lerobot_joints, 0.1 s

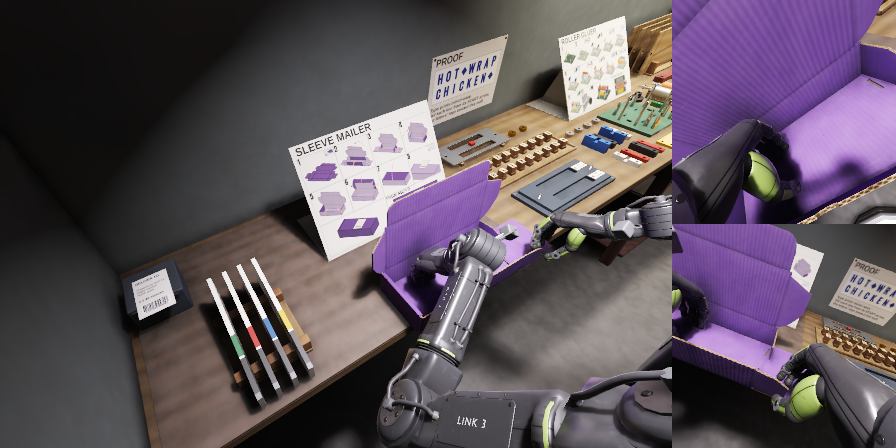R joints -4 72 -40 133 -1 -41 92, 352 -224 861, 17 34 -92, 99 -6 16, 21, tips 15 29 124, 21 65 126, 4 65 126, -13 65 122, -28 67 109. L joints 31 17 -59 105 10 -88 60, 431 17 827, -10 -4 -99, -99 2 10, 46, tips 15 -16 125, 21 -77 126, 4 -77 126, -12 -78 122, -27 -80 109. Torso joints 467. Base. Camera 116 441 1495, 64 -34 -69, -52 -85 -7
{"right_j1.pos": -4.0, "right_j2.pos": 72.3, "right_j3.pos": -40.1, "right_j4.pos": 133.1, "right_j5.pos": -1.1, "right_j6.pos": -40.7, "right_j7.pos": 92.0, "right_grip.pos": 21, "right_thumb_x.pos": 15.1, "right_thumb_y.pos": 29.0, "right_thumb_z.pos": 124.1, "right_index_x.pos": 21.0, "right_index_y.pos": 64.5, "right_index_z.pos": 125.7, "right_middle_x.pos": 3.8, "right_middle_y.pos": 64.6, "right_middle_z.pos": 125.5, "right_ring_x.pos": -12.8, "right_ring_y.pos": 64.7, "right_ring_z.pos": 121.7, "right_little_x.pos": -27.6, "right_little_y.pos": 66.8, "right_little_z.pos": 109.4, "left_j1.pos": 31.4, "left_j2.pos": 16.8, "left_j3.pos": -58.7, "left_j4.pos": 105.1, "left_j5.pos": 9.9, "left_j6.pos": -88.4, "left_j7.pos": 60.1, "left_grip.pos": 48, "left_thumb_x.pos": 15.1, "left_thumb_y.pos": -16.3, "left_thumb_z.pos": 124.8, "left_index_x.pos": 21.0, "left_index_y.pos": -77.0, "left_index_z.pos": 125.8, "left_middle_x.pos": 4.4, "left_middle_y.pos": -77.2, "left_middle_z.pos": 125.5, "left_ring_x.pos": -12.4, "left_ring_y.pos": -77.5, "left_ring_z.pos": 121.6, "left_little_x.pos": -27.1, "left_little_y.pos": -79.6, "left_little_z.pos": 109.3, "t1.pos": 467.2, "forward.pos": 0.0, "left.pos": 0.0, "turn_left.pos": 0.0}

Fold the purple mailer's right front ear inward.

{"right_j1.pos": -3.8, "right_j2.pos": 72.4, "right_j3.pos": -40.2, "right_j4.pos": 133.0, "right_j5.pos": -0.7, "right_j6.pos": -40.6, "right_j7.pos": 91.9, "right_grip.pos": 21, "right_thumb_x.pos": 15.3, "right_thumb_y.pos": 28.9, "right_thumb_z.pos": 124.1, "right_index_x.pos": 20.9, "right_index_y.pos": 63.9, "right_index_z.pos": 125.2, "right_middle_x.pos": 3.8, "right_middle_y.pos": 64.8, "right_middle_z.pos": 124.9, "right_ring_x.pos": -12.8, "right_ring_y.pos": 64.6, "right_ring_z.pos": 121.7, "right_little_x.pos": -27.7, "right_little_y.pos": 67.2, "right_little_z.pos": 109.4, "left_j1.pos": 30.7, "left_j2.pos": 16.8, "left_j3.pos": -58.7, "left_j4.pos": 103.9, "left_j5.pos": 11.3, "left_j6.pos": -88.0, "left_j7.pos": 60.0, "left_grip.pos": 46, "left_thumb_x.pos": 15.2, "left_thumb_y.pos": -16.4, "left_thumb_z.pos": 124.8, "left_index_x.pos": 21.0, "left_index_y.pos": -76.4, "left_index_z.pos": 125.8, "left_middle_x.pos": 4.4, "left_middle_y.pos": -74.2, "left_middle_z.pos": 126.5, "left_ring_x.pos": -12.4, "left_ring_y.pos": -77.7, "left_ring_z.pos": 121.6, "left_little_x.pos": -27.2, "left_little_y.pos": -79.8, "left_little_z.pos": 109.3, "t1.pos": 466.9, "forward.pos": -0.1, "left.pos": -0.1, "turn_left.pos": 0.0}
